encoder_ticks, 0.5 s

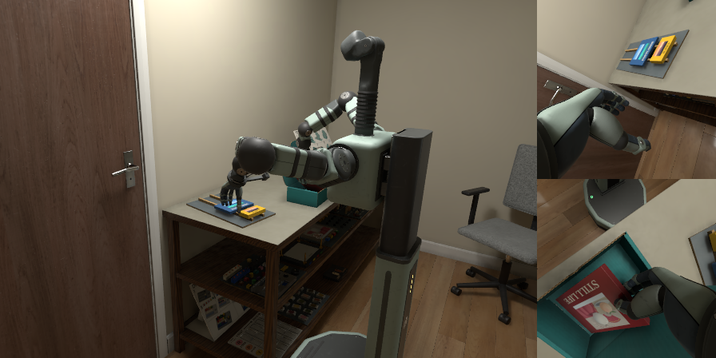R joints 133 37 24 106 55 -16 -130, 437 -378 892, 6 -73 -68, -6 68 -73, 11, tips 14 32 103, 18 56 105, 3 56 106, -11 57 101. L joints 152 73 32 137 49 8 -57, 406 251 947, 0 0 -100, -90 43 0, 66, tips 12 0 105, 18 -78 105, 4 -78 105, -11 -79 102. Torso joints 702. Base. Camera -353 1189 1413, 53 -80 -29, -83 -56 2
3558,2472,2319,3251,2673,1865,568,11,14,32,103,18,56,105,3,56,106,-11,57,101,3779,2878,2411,3606,2610,2135,1395,66,12,0,105,18,-78,105,4,-78,105,-11,-79,102,702,0,0,2048

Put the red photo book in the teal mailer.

3515,2515,2318,3226,2610,1851,539,26,13,21,104,18,63,105,3,60,105,-11,64,102,3779,2878,2411,3606,2611,2135,1395,66,12,0,105,18,-79,105,4,-79,105,-11,-79,102,702,0,0,2048
